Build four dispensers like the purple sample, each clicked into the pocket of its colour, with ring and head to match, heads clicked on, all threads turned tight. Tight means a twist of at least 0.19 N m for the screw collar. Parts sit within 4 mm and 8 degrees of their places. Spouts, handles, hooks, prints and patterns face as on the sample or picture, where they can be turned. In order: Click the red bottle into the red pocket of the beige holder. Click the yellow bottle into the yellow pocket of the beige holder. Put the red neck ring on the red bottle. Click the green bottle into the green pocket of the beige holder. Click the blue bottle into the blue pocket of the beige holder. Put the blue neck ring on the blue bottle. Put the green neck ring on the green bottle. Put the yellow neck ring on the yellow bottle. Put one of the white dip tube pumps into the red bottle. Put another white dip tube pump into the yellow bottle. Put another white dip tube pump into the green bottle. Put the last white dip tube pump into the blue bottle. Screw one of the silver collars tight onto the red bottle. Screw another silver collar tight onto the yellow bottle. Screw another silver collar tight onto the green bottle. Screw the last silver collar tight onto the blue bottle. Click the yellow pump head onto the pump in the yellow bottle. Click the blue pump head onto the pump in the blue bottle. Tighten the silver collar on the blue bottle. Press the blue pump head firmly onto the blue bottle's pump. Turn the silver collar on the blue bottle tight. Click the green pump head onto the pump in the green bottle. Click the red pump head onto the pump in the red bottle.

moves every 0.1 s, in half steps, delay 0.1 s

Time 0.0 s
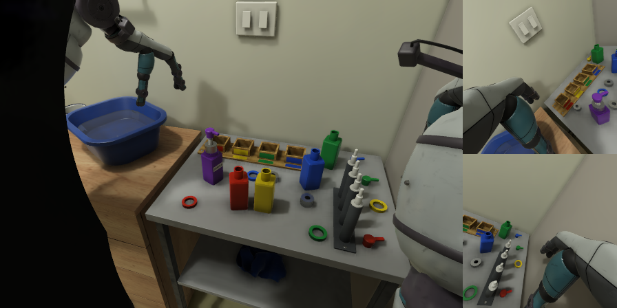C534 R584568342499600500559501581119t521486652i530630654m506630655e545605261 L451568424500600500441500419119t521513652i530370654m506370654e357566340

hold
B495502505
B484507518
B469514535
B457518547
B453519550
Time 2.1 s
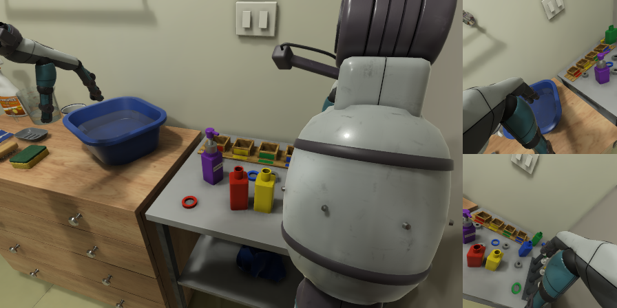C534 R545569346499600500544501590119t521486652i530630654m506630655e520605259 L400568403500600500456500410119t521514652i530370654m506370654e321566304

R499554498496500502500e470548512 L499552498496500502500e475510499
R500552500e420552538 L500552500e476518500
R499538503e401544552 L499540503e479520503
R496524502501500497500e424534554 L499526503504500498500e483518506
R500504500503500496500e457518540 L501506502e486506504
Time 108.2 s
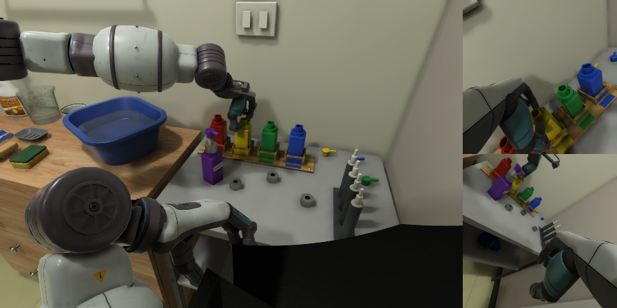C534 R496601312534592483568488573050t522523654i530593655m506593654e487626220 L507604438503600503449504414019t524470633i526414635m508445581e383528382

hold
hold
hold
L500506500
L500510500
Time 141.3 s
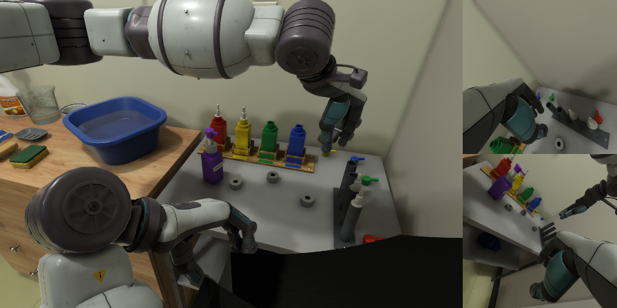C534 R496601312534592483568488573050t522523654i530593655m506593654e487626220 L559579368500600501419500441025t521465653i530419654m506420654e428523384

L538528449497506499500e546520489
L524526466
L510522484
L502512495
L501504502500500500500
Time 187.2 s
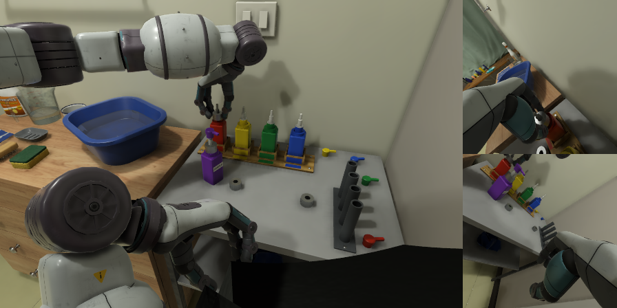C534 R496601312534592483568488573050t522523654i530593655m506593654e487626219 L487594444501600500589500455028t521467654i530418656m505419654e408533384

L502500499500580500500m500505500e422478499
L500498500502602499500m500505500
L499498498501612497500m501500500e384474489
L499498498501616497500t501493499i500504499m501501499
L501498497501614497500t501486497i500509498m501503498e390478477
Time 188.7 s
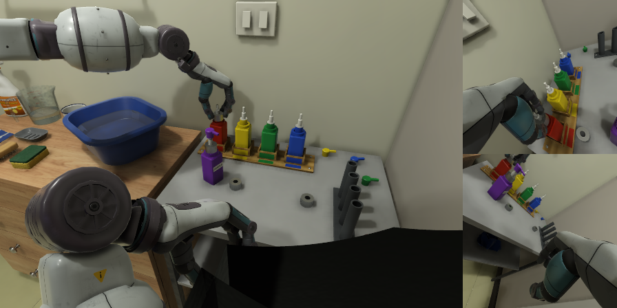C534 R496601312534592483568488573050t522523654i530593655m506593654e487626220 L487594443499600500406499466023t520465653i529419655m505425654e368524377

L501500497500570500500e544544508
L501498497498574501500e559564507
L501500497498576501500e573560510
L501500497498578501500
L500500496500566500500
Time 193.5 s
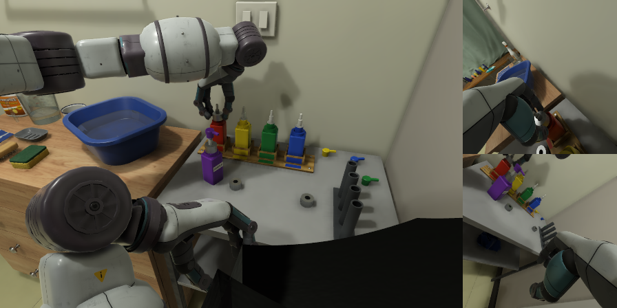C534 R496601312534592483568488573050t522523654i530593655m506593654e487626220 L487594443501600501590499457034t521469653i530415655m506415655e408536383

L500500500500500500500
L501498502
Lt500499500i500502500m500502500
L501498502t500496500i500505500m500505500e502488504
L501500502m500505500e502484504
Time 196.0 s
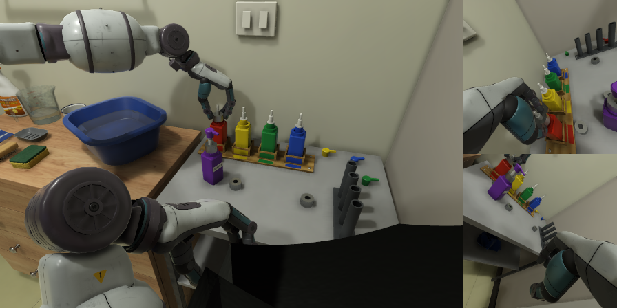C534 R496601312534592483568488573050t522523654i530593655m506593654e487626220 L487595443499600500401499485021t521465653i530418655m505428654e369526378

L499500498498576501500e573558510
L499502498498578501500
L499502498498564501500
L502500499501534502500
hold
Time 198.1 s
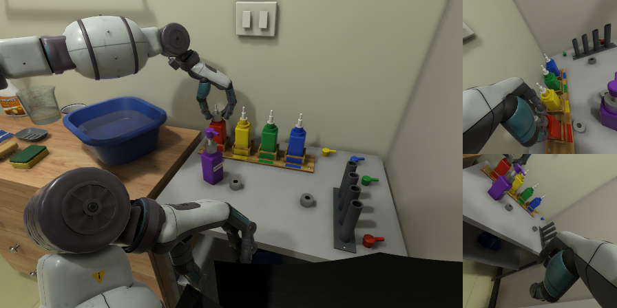C534 R496601312534592483568488573050t522523654i530593655m506593654e487626220 L487595443499600499405499469033t521471653i530414655m506421654e368534376

L498498501502430499500t500499500
L498500501502428499500t500499500
L500500500502424499500
L501498502500422500500
L501498502501416502500
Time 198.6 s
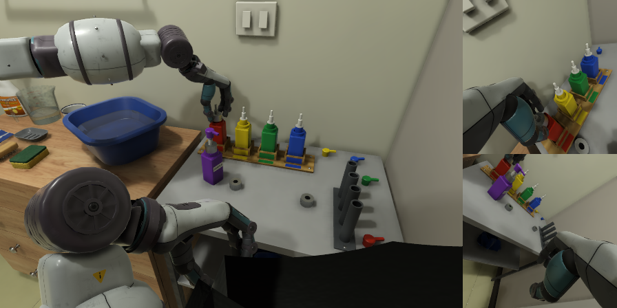C534 R495601312534592483568488573050t522523654i530593655m506593654e487626220 L487595443501600499438499422032t522470653i530415655m506421654e366534375

L501500502501406502500e559518516
L501502502501396502500
L501500502501388502500e600520524
L501500502500386504500
L501498502500384504500m500499500
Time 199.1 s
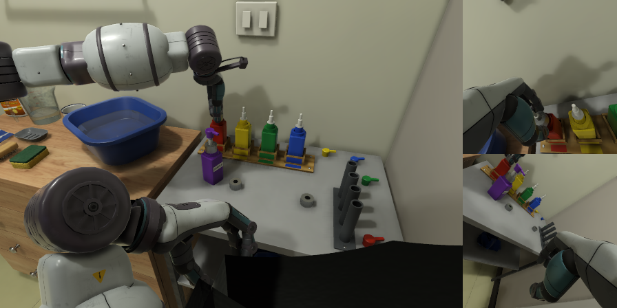C534 R495601312534592483568488573050t522523654i530593655m506593654e487626220 L487595443503600499518498402031t522470653i530415655m506421654e381539378

L500502500500390504500m500497500e622520511
L499502498498406505500m500495500e603490511
L500498500498426505500m500495500e577448519
L500496500500456504500e544448514
L497498499
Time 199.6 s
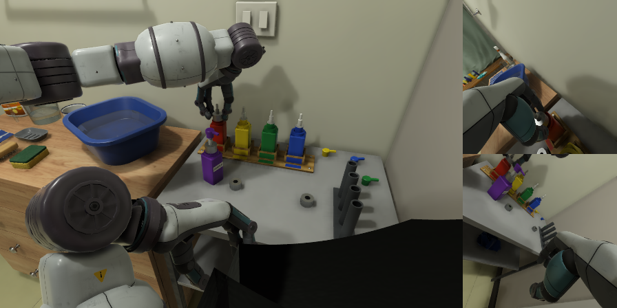C534 R496601312534592483568488573050t522523654i530593655m506593654e487626220 L487595444502600500587499451033t522470653i530415655m506416654e407539382

hold
L498500501
hold
Lt500498500i500503500m500502500
Lt500495500i500506500m500505500e497490504
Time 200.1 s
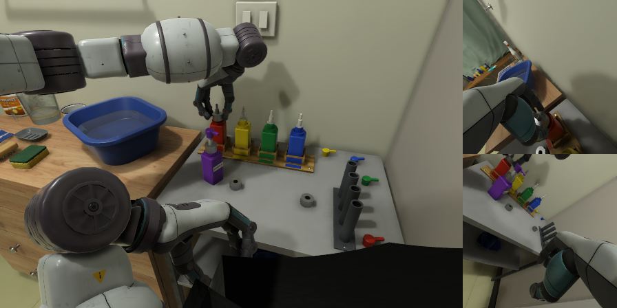C534 R496601312534592483568488573050t522523654i530593655m506593654e487626220 L487595444500600501591500458034t522470653i530415655m506415654e409536383

L498500501500502500500t500495500
L496498500500508500500t500499500i500506500m500505500
L497500499500520500500t500501500i499500499m500505500
L500500500500552500500m500505500e450480502
L503500501500582500500m500505500
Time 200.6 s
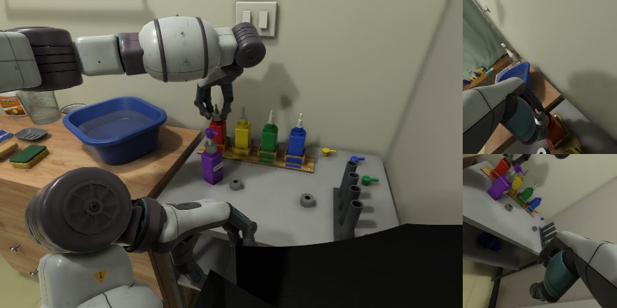C534 R496601312534592483568488573050t522523654i530593655m506593654e487626220 L486595444500600501588500452028t521469654i530419655m506421654e406535383

L500498500500604500500m500505500e395470492
L498500496499612498500t500494499i500502500m500500499
L499498498501616497500t501487497i500506499m500501499e381474481
L501502497501614497500t501481495i500511497m500502498
L501500497501606497500i500513497m500504499e407482476
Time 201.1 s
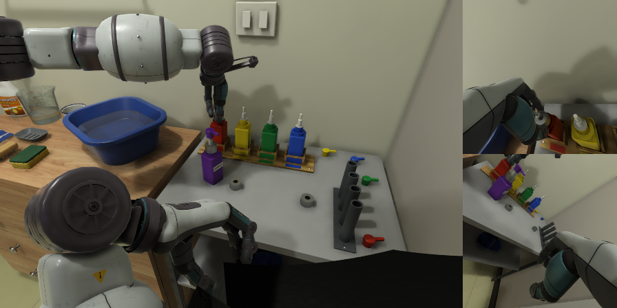C534 R495601312534592483568488573050t522523654i530593655m506593654e487626220 L487595444499600500519500402025t522467653i529417655m506425654e383528381

L501498497498598496500i500514496m501505498
L502498499498588496500
L502500499498578496500t503484496e464488489
L501498497498572496500m500503499
L501500497499568498500
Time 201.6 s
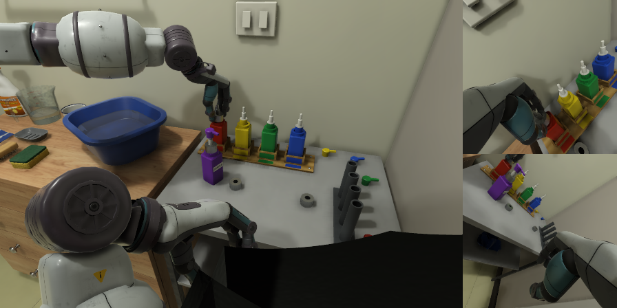C534 R495601312534592483568488573050t522523654i530593655m506593654e487626220 L487595443499600500435499424022t520465653i530418654m506427653e366523377

L502500499499566498500
L501498497499566498500
L501498497497564499500
L501498497497566499500
L501498497498572501500e546556505
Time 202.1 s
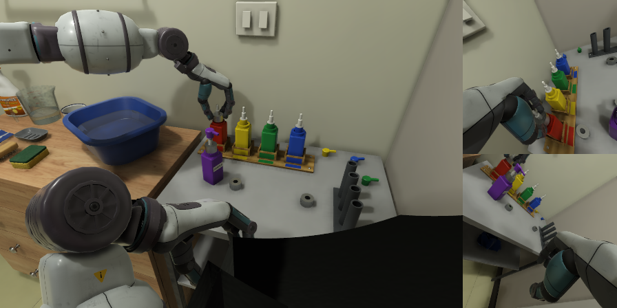C534 R496601312534592483568488573050t522523654i530593655m506593654e487626220 L487595444500600500405500467022t520464653i530418654m506426654e367525377

L500498496500576500500t505485496e564576505
L498500496498578501500e580570506
L498500496498580501500
L500500496498562501500
L502500495499530503500
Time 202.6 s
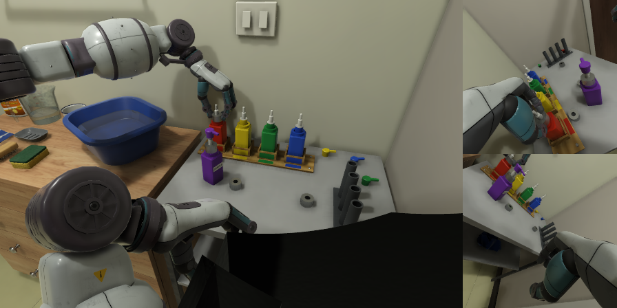C534 R496601312534592483568488573050t522523654i530593655m506593654e487626220 L487595444501600500408501539022t520465653i530418654m506427653e387539380

hold
L498500496
L499498498500500500500t506483496
hold
hold
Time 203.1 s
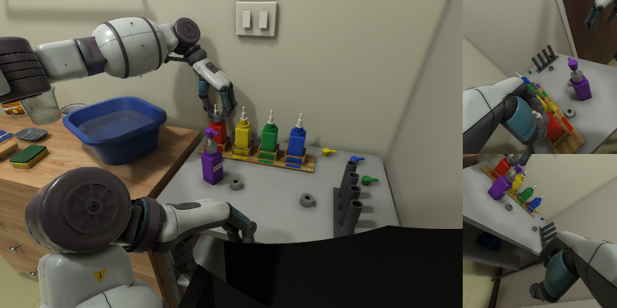C534 R496601312534592483568488573050t522523654i530593655m506593654e487626220 L487595444501600500411501546022t521465653i530419654m506427653e389539380

hold
hold
L500500500500500500500
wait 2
L499500498
Lt503489498i499509498m500501500
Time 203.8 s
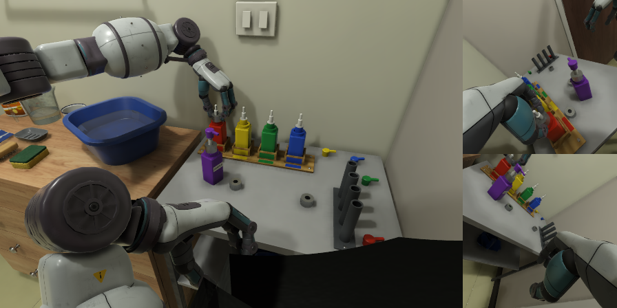C534 R496601312534592483568488573050t522523654i530593655m506593654e487626220 L487595444501600500411501546022t522465653i530418654m506428653e389539380

L499500498499498503500t501497500i500502500m500501500
L501500497499496503500t500501500i500499500m500499500
L501500497498492501500
L499502498500478500500t500500499i500499500m500498500
L497500499500446500500t501500500i500499500m500498500
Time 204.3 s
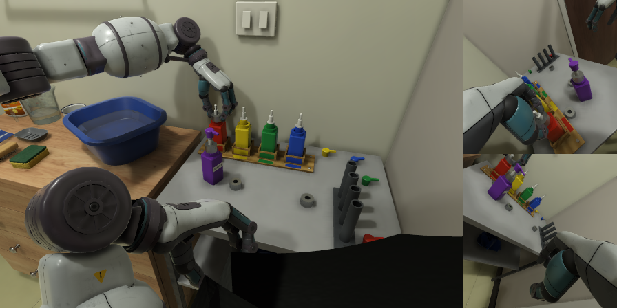C534 R496601312534592483568488573050t522523654i530593655m506593654e487626220 L487595443500600499410500544025t521468653i530417655m506427653e388539380

L499500498500422500500t501503500i500497500m500496500e415498479
L497496499499416498500m500496500
L499496498501422497500t501503500i500499500
L502498499502424499500t500501500i500501500
L502500499502426499500t500499500
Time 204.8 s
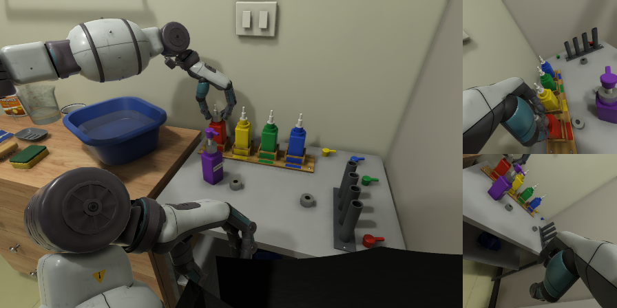C534 R495601312534592483568488573050t522523654i530593655m506593654e487626220 L486595443499600499401499485032t522470653i530414655m506422654e372538376

L503500501501426497500m500501500
L500500500501428497500
L500500500502426499500
L500498500503422501500
L503498501501418502500
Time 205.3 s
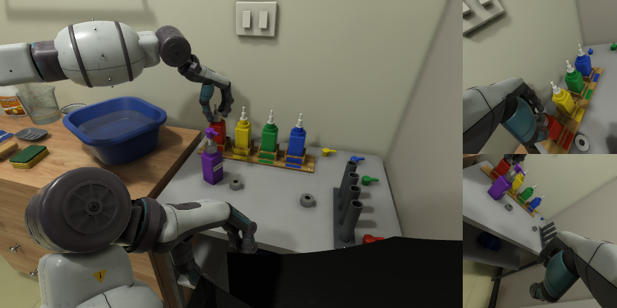C534 R495601312534592483568488573050t522523654i530593655m506593654e487626220 L487595443500600499436499423030t522470653i530416655m506422654e366538374

L503498501500410500500
L501500502500402500500
L500502500501394502500e586524519
L501500502500388504500m500499500
L501498502500384504500e622522520
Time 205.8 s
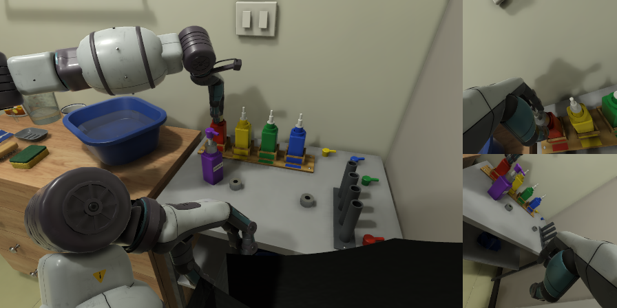C534 R495601312535592483568488573050t522523654i530593655m506593654e487626220 L486595443502600499516498401030t522470653i530416655m506422654e384545377

L502500499500384504500
L502500499500398504500t499499500m500495500e612506511
L503500496500418504500m500494501e584450522
L500498500500438504500e556414529
L496494502499464503500
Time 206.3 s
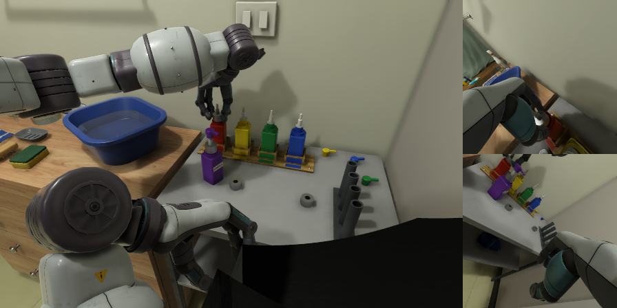C534 R496601312534592483568488573050t522523654i530593655m506593654e487626220 L487596443502600500583498444032t522469653i530416655m506418654e404545380

Lm500499500e512476507
hold
hold
hold
hold
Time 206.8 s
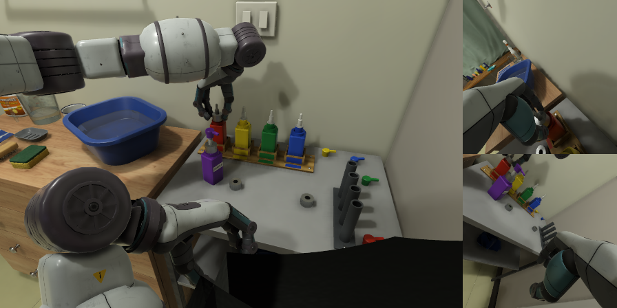C534 R496601312534592483568488573050t522523654i530593655m506593654e487626220 L486595443501600500591499458033t522469653i530416655m506415654e408537383

L499498503t500497500i500503500m500503500
L498500505t500495500i500505500m500505500e500484504
L500500504500506500500t500495500
L501498502500518500500t500501500i500499500m500505500
L500500500500544500500t500501500i500499500m500505500
L500500500502570499500m500505500
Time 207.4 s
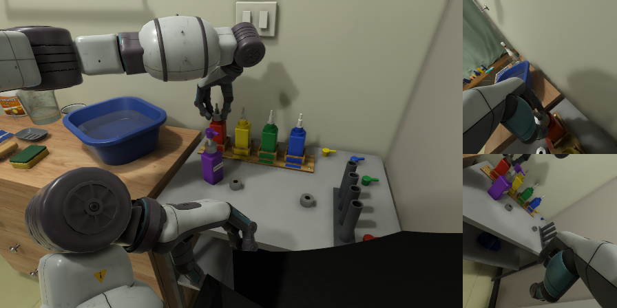C534 R496601312534592483568488573050t522523654i530593655m506593654e487626220 L487595444501600500586499449028t521468654i530417655m506421654e404534383

L500500500502588499500m500505500e412474495
L500498500502596499500m500505500
L500496500502600499500m500505500
L500502496499600498500m500505500e401482483
L499500498499590498500m500505500
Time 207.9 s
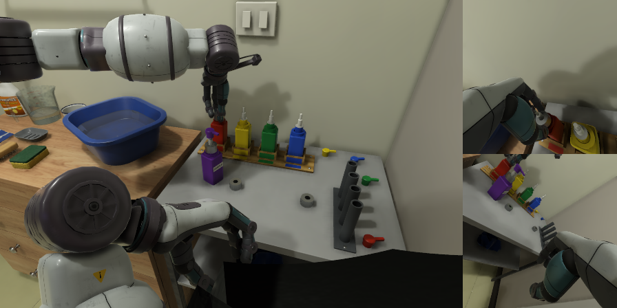C534 R496601312534592483568488573050t522523654i530593655m506593654e487626219 L487595444500600500532500405026t521468654i530416655m506428655e386529382

L500498500501576497500m500505500
L500500500500566496500t501491499i500506499m500502499e444490485
L502500499500560496500t502476494i499516496m501506497
L500498500499556498500t504463487i499525492m501509494
L502498499499556498500t504462485i499528490m501511494
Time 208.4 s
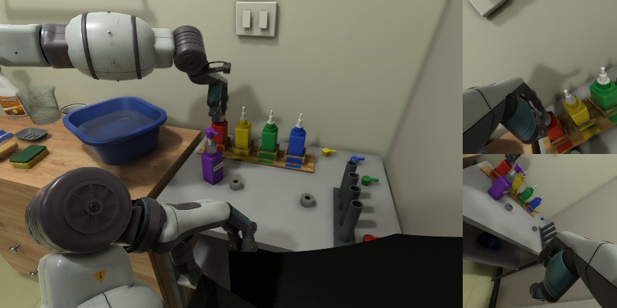C534 R496601312534592483568488573050t522523654i530593655m506593654e487626220 L487595444499600500461499408017t521464653i530418655m506435653e369525378

L500498500499556498500t504463485i499530489e476490491
L499498498499556498500m500506497
L499498498499556498500m500505498
L500500500499556498500
L500500500499556498500
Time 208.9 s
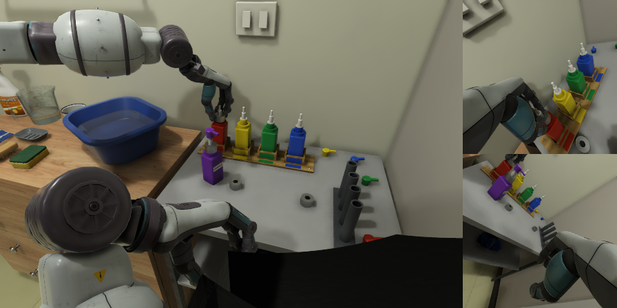C534 R496601312534592483568488573050t522523654i530593655m506593654e487626220 L487595443499600500425499434013t521462653i529417655m506439651e366524377

L500500500497556499500e513504505
L500500500498556501500
L500500500500556500500i500532488m500503499
L500500500500556500500
L497500499500556500500
